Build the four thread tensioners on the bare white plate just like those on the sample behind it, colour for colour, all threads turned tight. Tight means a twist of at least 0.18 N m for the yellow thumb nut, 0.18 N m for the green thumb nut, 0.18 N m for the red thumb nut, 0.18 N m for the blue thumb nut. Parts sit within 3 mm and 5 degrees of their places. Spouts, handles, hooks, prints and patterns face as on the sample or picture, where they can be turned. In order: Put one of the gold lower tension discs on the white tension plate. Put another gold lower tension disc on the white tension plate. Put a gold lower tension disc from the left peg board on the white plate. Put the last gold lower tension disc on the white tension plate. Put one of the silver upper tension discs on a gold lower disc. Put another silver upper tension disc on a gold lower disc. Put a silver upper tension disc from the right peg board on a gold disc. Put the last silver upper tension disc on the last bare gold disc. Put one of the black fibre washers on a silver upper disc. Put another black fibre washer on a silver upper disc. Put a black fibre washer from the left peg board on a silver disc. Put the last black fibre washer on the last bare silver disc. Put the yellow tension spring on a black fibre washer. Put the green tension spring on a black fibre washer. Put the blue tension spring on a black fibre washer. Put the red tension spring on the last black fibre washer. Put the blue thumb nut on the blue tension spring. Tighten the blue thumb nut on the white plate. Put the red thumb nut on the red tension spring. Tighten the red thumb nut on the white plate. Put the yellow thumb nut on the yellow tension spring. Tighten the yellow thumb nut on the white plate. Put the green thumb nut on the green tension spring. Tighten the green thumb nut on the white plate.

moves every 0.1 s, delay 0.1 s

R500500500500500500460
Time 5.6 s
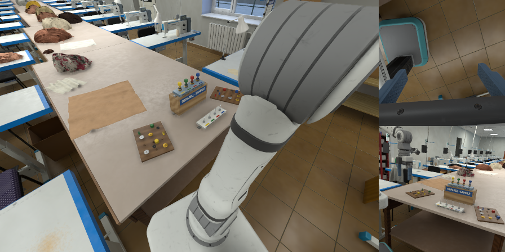C547 R598600342500600500589500546110e528515286

R497500503500500500460
R492501508500500500460
R485502515500499500460
R477503521500499500460
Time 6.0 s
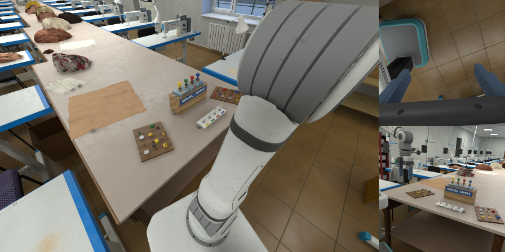C547 R595601345500600500589500546089e528515287

R470504525500499500460
R464505527500499500460
R461506528500499500464
R460505526500498500500
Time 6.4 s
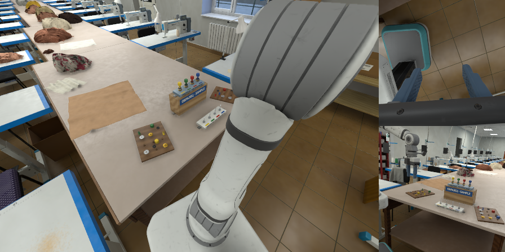C547 R580603357501600500588499547053e525515288

R459505523
R458505521501499501500
R457505519501499501500
R456505517500498501500
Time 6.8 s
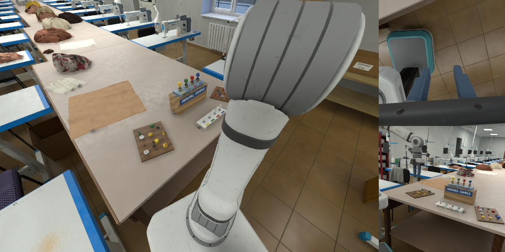C547 R565605366501600500587499549035e523515288

R455505514
R454505512500499500500
R454505510501499500500
R454505507501498501500
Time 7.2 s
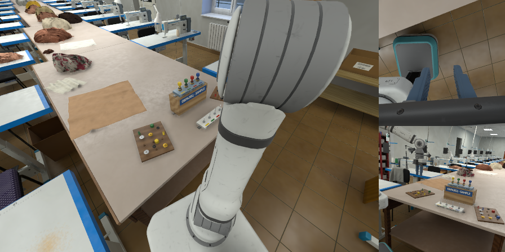C547 R542607372501600500586499551035e520515288

R455506505500498501500
R455506503
R455505500500499501500
R457505497500498501500
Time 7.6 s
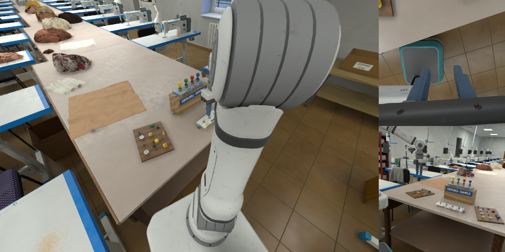C547 R523610374501600500585500553035e518515288

R463504496
R470503497
R478502497
R486502497500499500500
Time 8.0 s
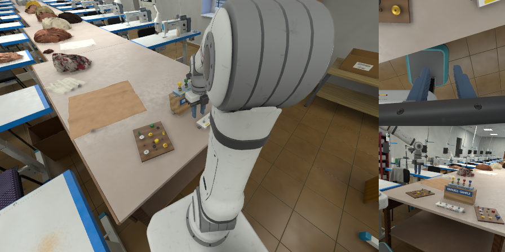C547 R509611373500600500584500554035e516515288

R492501498
hold
hold
hold
B500500497
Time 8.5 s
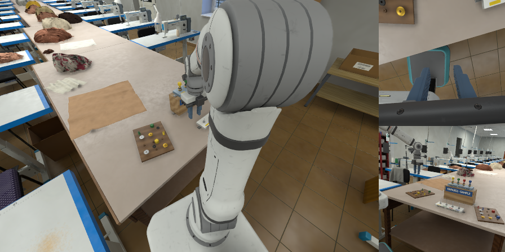C547 R507612372500600500584500555035e516515288

B499500490
B498500479
B497500465
R501500500 B497500452
B496500439
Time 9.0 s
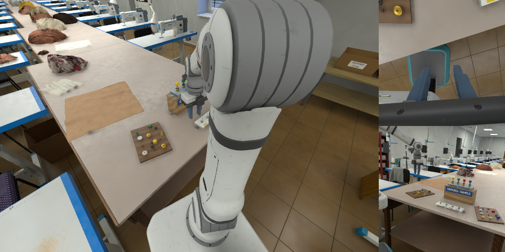C547 R507612372500600500584500555035e517515288

R501500500 B495500428
R501500500 B494500417
B494499407
R501500501500501501500 B493499398
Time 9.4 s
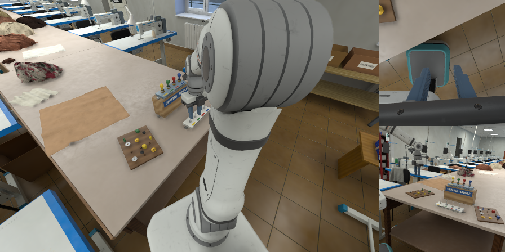C547 R508612372500600500584500555035e517515288

B493499391
B494497386
B494497382
B492499381
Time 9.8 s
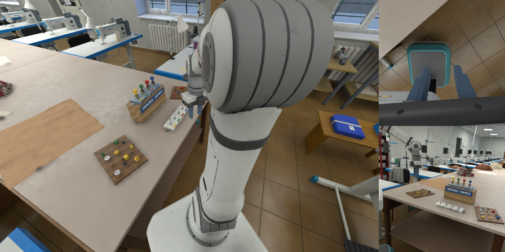C547 R508612372499600500584501554035e517515287

B493497382
R501501501 B495495387
B491499393
B491497398
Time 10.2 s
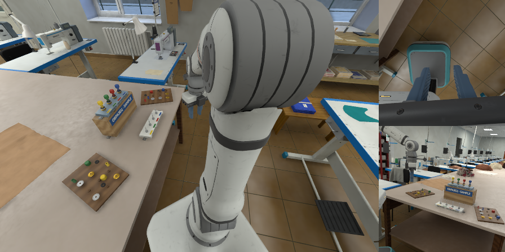C547 R508613372499600499584501554035e516515286

B494493411
B493495418
B493496424
R498498497 B495493437
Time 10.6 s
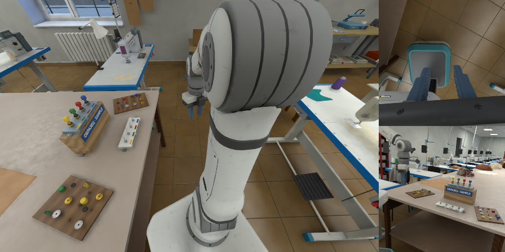C547 R508612372499600500584500554035e517515288

B495493448
R499500500 B495494460
R498498496 B496493474
B499492482
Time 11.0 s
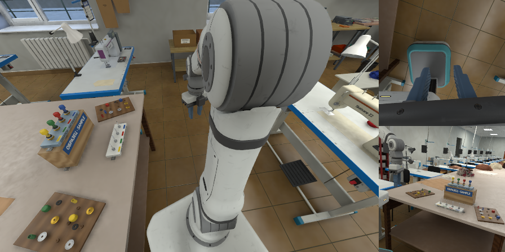C547 R508611372500600500584500554035e517515289

R499501501500499499500 B505492482
B512492481
R500501502 B519493482
R500500500 B525493482
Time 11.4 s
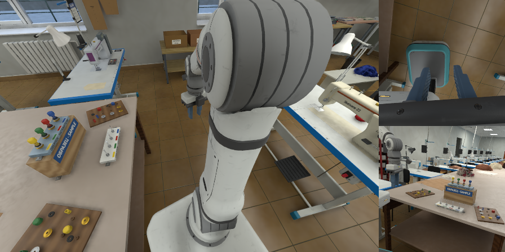C547 R507612372500600500584500555035e516515289

B530494480
B535494476
B540494470
R500500501 B544494463
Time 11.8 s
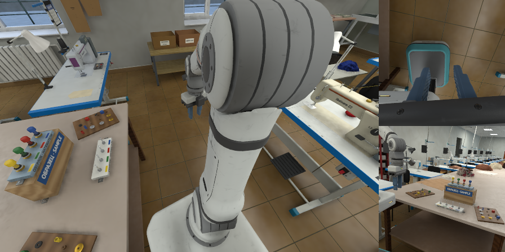C547 R507612372500600500584500555035e515515290

B547494458
B550494454
B552493450
B552493448
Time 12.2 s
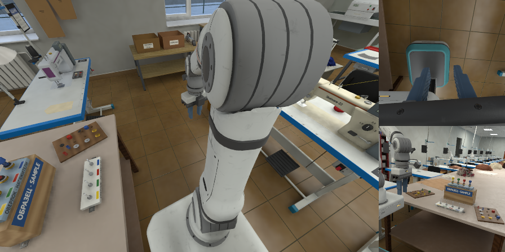C547 R507611372500600500584500555035e515515291

B552492447
R501500499 B551491451
B549491453
B546490457
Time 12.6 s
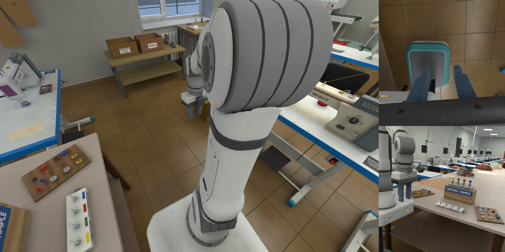C547 R507612372500600500584500555035e515515290

B543489463
R500500501 B539489469
B534489475
B530488480
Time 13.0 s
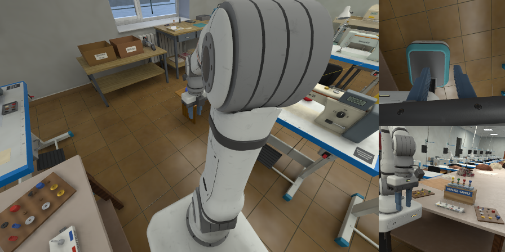C547 R507612372500600500584500555035e516515289

B524488484
R499500499 B518487491
B512487500
hold
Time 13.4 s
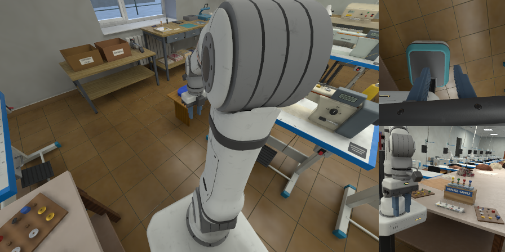C547 R507612372500600500584500555035e516515288

R501499499 B504486508
B504486513
B505487521
B505487530
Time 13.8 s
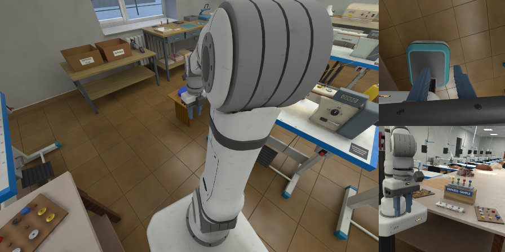C547 R507611372500600500584500555035e516515288

B505487540
B506487549
B507487559
R499501500 B507487570
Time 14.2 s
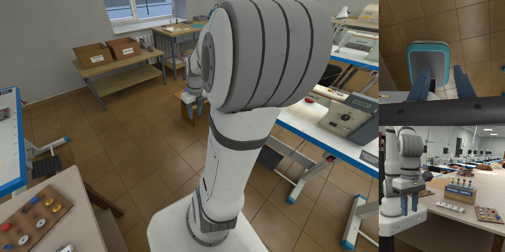C547 R507611372500600500584500555035e516515288

R499500500 B507487579
B507488587
B508489595
B507488601
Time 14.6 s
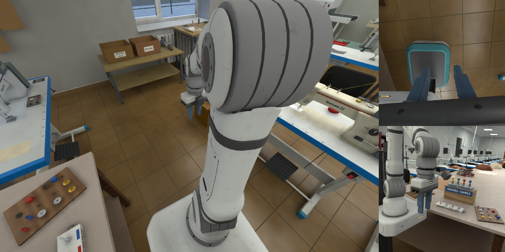C547 R507612372500600500584500555035e516515288

R501500499 B508490609
B508490617
B507489623
R502499499 B507491626
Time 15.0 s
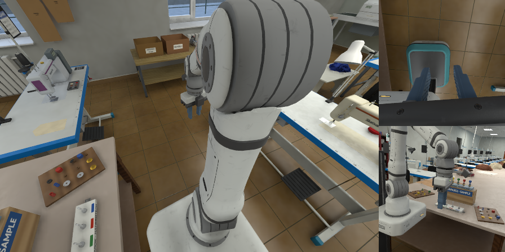C547 R507612372501600500584499555035e516515288

B508494626
R495501501500499500500 B505492630
B504493629
R503499499 B506499619
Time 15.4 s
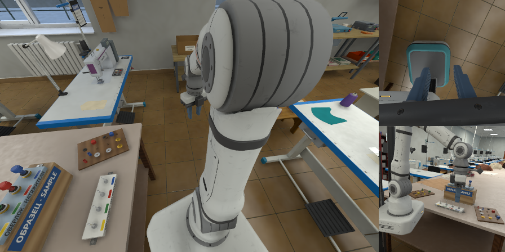C547 R507612372500600500584500555035e517515287

B505497618
B503495615
B506501605
B506501604
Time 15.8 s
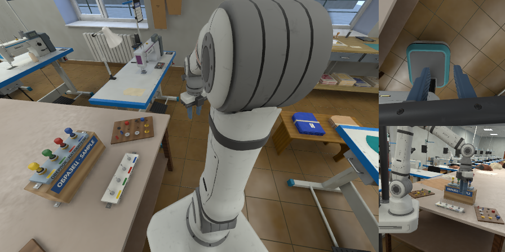C547 R506611372499600500583500555035e512515288

B504498602
R509498498 B506502597
B507504593
B504500588
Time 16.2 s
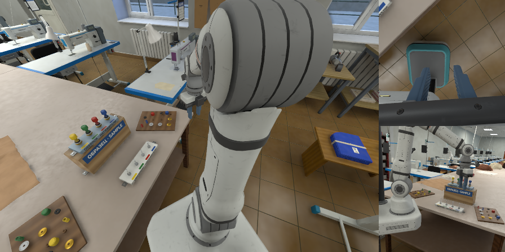C547 R507612372500600500583500555035e517515287

B506503582
B506506574
B503502568
R507498498500501501500 B503504563
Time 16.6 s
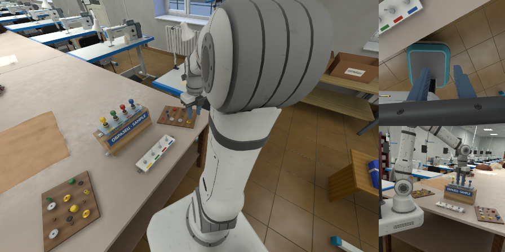C547 R507612372501600500583499555035e518514287

B504507553
R495501501 B503505546
R504500500 B502505539
B502506530
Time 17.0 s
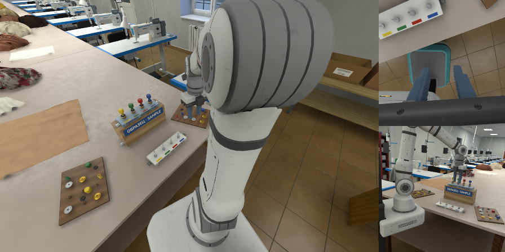C547 R507611372500600500584500555035e515515288

B501506523
hold
R503500500
hold
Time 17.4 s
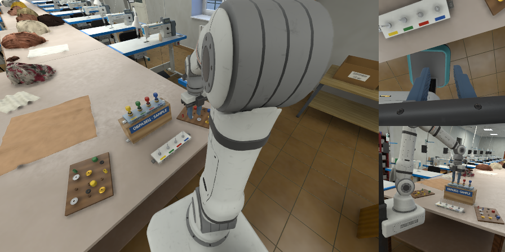C547 R507612372500600500584500555035e516515288

hold
hold
R500499499
hold
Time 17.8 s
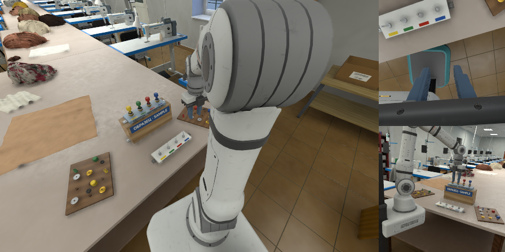C547 R507612372500600500584500555035e516515288

hold
R502496504 B500500500
R505493510
R509495521500499500500
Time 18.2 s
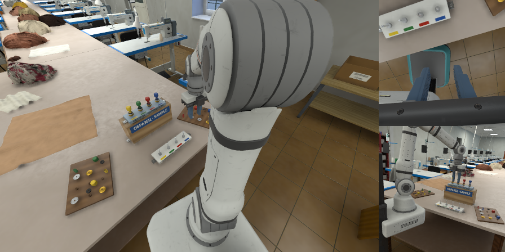C547 R508610373500600500584500555035e516515289

R514499530
R518504539500498500500
R521508545500497500500
R522512546500497500500
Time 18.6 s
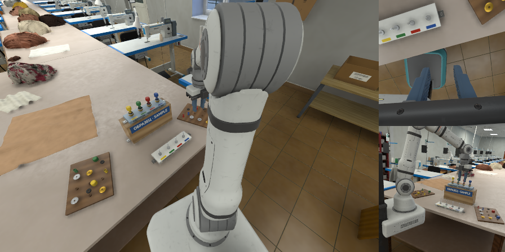C547 R514611387500600500582501557035e517517304

R521514545
R520517545501498499500
R520520544501497499500
R520524542500497500500
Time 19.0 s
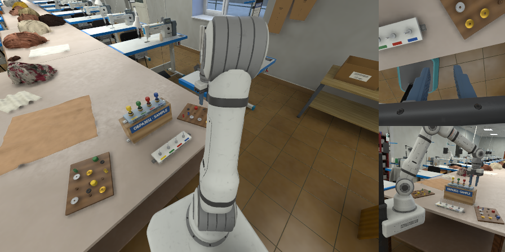C547 R524617407500600500580500560035e520525323

R520527541500497500500
R518530539501497500500
R516533536501498500500
R515537533501498500500
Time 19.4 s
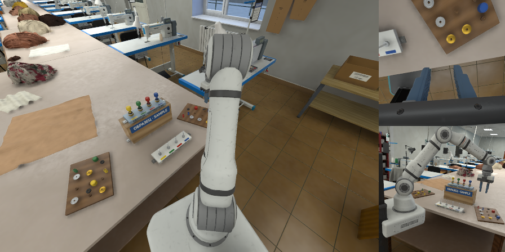C547 R532630424500600499578501563035e524537341

R514540530501497500500
R512543526501497500500
R510545521501498499500
R507545516501498499500
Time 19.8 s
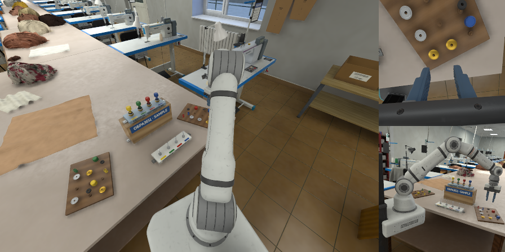C547 R538648436499600500575501566035e527551354

R504543510500497500500
R502537505500497500500
R501529503501497500500
R500519501
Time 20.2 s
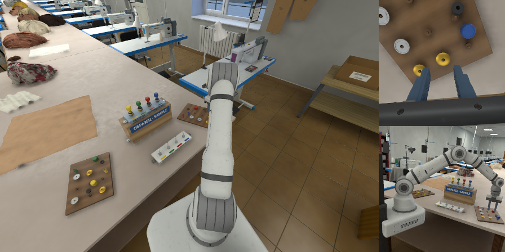C547 R540665440500600500572500569035e528560361

R501512500500499500500
R500505500
R500501500
hold
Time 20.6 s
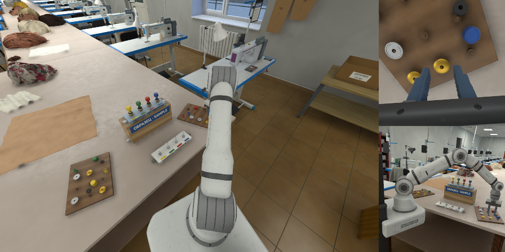C547 R540670440500600500571500570035e529562362

hold
R501501499
R501503498
R501509498
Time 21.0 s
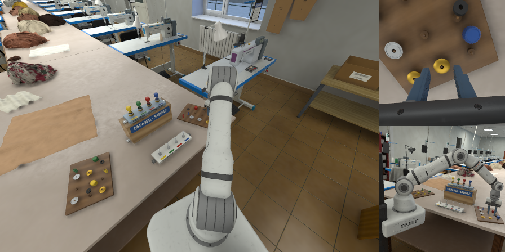C547 R540670440500600500571500570035e529562362

R501514499
R501515499
R501512500
R500507500
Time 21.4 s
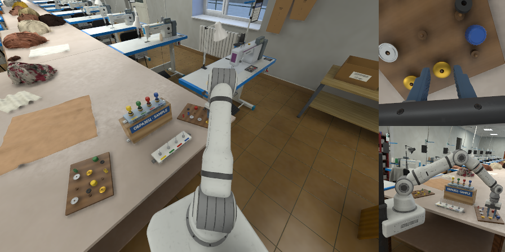C547 R541676440500600500571500570035e529565364

R500504500
hold
hold
R500500500500500500480
hold
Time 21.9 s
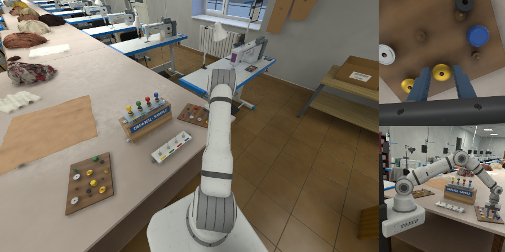C547 R541677440500600500571500570035e529565364

hold
hold
hold
hold
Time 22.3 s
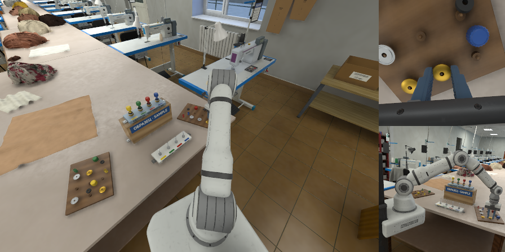C547 R541677440500600500571500570027e529565364

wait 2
R500493499
R499485498
R493477493
R486474486
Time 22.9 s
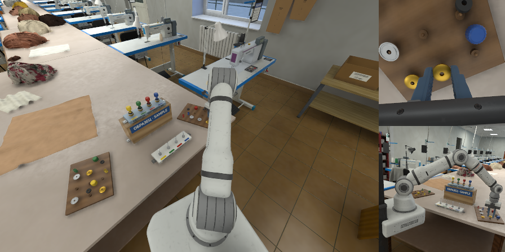C547 R540673439500600500571500570027e529563363

R478475479
R472479474
R469484471
R468487470
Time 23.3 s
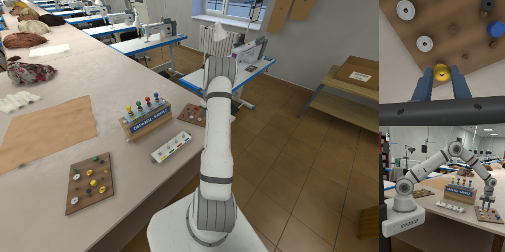C547 R528663428500600500571500570027e522549353

R468490469
R467492469
R467494468
R467496468
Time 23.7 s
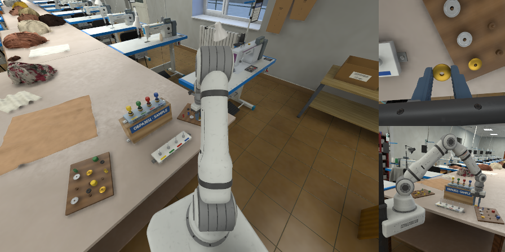C547 R514659415500600500571500570027e515539344

R467497468
R467498469
R468500470
R471503472
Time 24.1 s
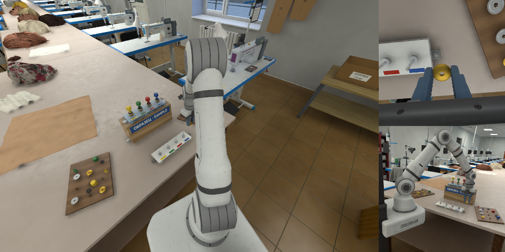C547 R501658403500600500571500570027e510535338

R476505477
R483507484
R491508492
R497507497
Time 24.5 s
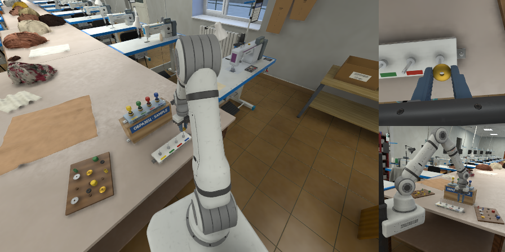C547 R491661394500600500571500570027e505532334

hold
R500501500
hold
hold
hold
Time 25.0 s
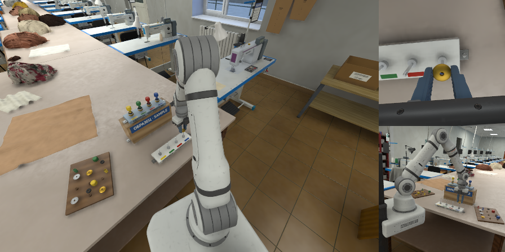C547 R491662394500600500571500570027e504533335

R501500499
R502500499
R501501499
R500502500
R500503500
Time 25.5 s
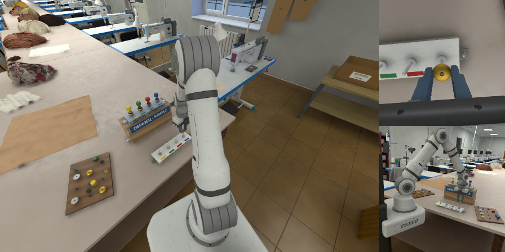C547 R492663394500600500571500570027e504533335

R500503500
R500503500
R500503500
hold
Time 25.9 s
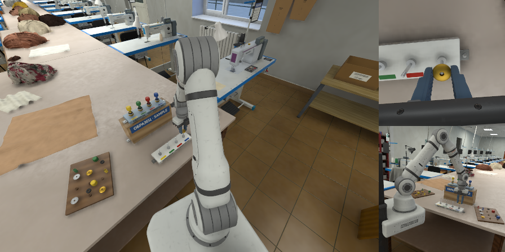C547 R492664394500600500571500570027e504534336

hold
hold
R500506500
R500513500
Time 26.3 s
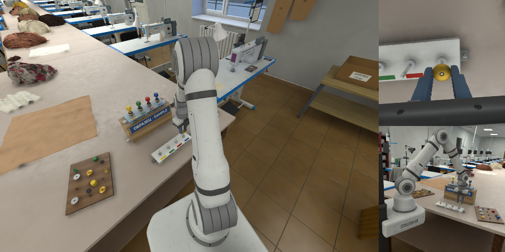C547 R492665394500600500571500570027e504534337

R500517500
R500517500
R500515500
R500512500
